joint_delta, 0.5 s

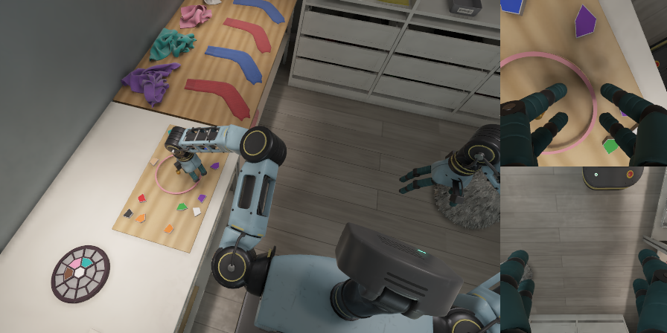R joints 105 52 -72 107 -71 115 150, 412 -213 1091, 0 0 -100, 0 100 0, 112, tips 19 -66 131, 19 66 131, -19 66 131, -19 -66 131. L joints 113 -4 117 101 -104 -64 -30, 391 505 858, 8 -5 -100, -51 -86 0, 34, tips 19 25 131, 19 -25 131, -19 -26 131, -19 26 131. Torso joints 630. Base. Camera -54 178 1791, 49 12 -86, 28 -96 2

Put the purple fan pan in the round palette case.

R500501501501501500501500 L452442553367498496571501t500500500i500500500m500500500r500500500 B500500500
